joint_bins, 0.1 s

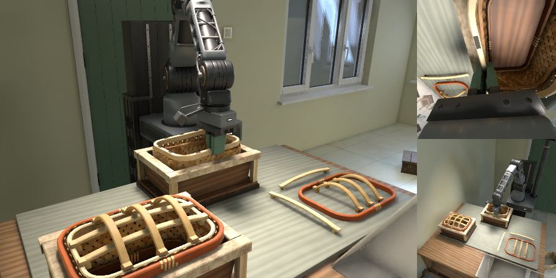R joints 18 23 111 0 46 -114, 463 -128 151, 0 0 -100, -99 -12 0, 7. Torso joints 508. Base. Camera 1131 -598 455, -79 53 -32, 56 83 0

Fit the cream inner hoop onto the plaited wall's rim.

127 128 129 128 128 129 58 128 128 128 128
